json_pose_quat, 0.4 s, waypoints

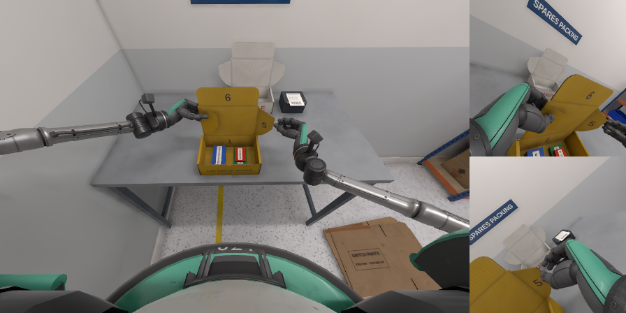R 524 -163 1032, 73 66 -20, 68 -73 8, 8, tips 15 36 124, 21 58 125, 4 58 125, -13 58 122, -27 60 109. L 566 109 1043, 6 -93 -37, -99 -2 -11, 0, tips 15 -38 123, 20 -54 125, 3 -53 124, -12 -53 121, -28 -52 109. Base. Head 0 52. Camera 86 -1 1417, 60 0 -80, 0 -100 0
{"right": {"position": [0.524, -0.163, 1.032], "rotation": [0.204, -0.710, -0.308, -0.599], "gripper": 0.008, "thumb": [0.015, 0.036, 0.124], "index": [0.021, 0.058, 0.125], "middle": [0.004, 0.058, 0.125], "ring": [-0.013, 0.058, 0.122], "little": [-0.027, 0.060, 0.109]}, "left": {"position": [0.566, 0.109, 1.043], "rotation": [0.362, 0.569, -0.599, 0.432], "gripper": 0.000, "thumb": [0.015, -0.038, 0.123], "index": [0.020, -0.054, 0.125], "middle": [0.003, -0.053, 0.124], "ring": [-0.012, -0.053, 0.121], "little": [-0.028, -0.052, 0.109]}, "base": [0.000, 0.000, 0.000], "head": [-0.001, 0.899]}

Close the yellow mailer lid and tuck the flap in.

{"right": {"position": [0.567, -0.167, 1.036], "rotation": [0.195, -0.718, -0.301, -0.596], "gripper": 0.000, "thumb": [0.016, 0.051, 0.119], "index": [0.020, 0.050, 0.123], "middle": [0.004, 0.054, 0.124]}, "left": {"position": [0.566, 0.110, 1.043], "rotation": [0.362, 0.570, -0.599, 0.432], "thumb": [0.018, -0.066, 0.109], "index": [0.019, -0.034, 0.115], "middle": [0.005, -0.045, 0.119], "ring": [-0.011, -0.049, 0.119], "little": [-0.027, -0.050, 0.108]}, "head": [-0.002, 0.899]}
